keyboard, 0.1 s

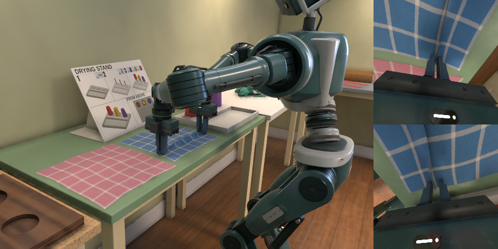R 77 423 1210, 0 100 1, -79 0 61, 17. L -75 423 986, -1 100 0, 84 1 -55, 7. Base. Camera 436, 1 31 95, 100 -3 0

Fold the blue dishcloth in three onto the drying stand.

R> x8 L> w1 x5
